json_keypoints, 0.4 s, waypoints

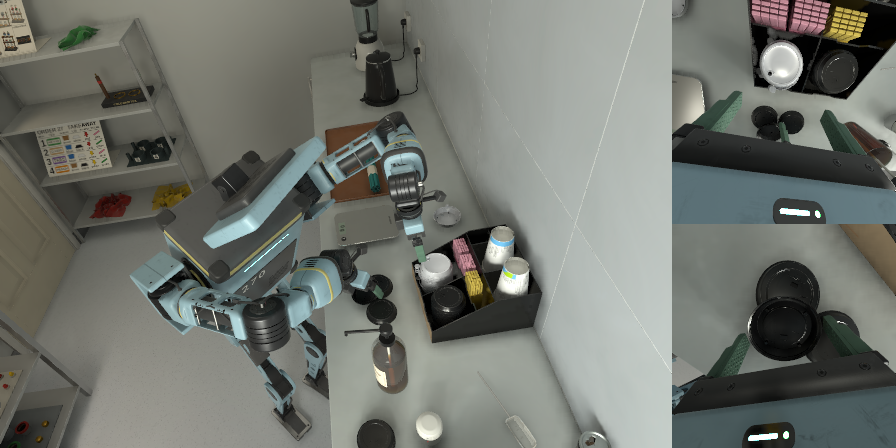R 329 178 33, 10 35 -93, 97 18 17, 103. L 457 294 225, 11 10 -99, 68 -74 0, 110. Base. Camera 960 -417 1165, -55 47 -69, 74 65 -15
{"right": {"points": [317.3, 136.0, 144.5, 269.4, 167.2, 22.2, 389.1, 188.8, 43.1]}, "left": {"points": [443.1, 282.2, 343.8, 500.6, 246.5, 225.3, 412.7, 342.3, 225.1]}, "base": [0.0, 0.0, 0.000]}

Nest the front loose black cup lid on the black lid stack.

{"right": {"points": [317.6, 136.5, 144.2, 273.2, 168.3, 22.6, 386.1, 188.7, 42.4]}, "left": {"points": [378.7, 281.5, 367.5, 421.4, 230.9, 248.2, 337.3, 330.1, 246.9]}}
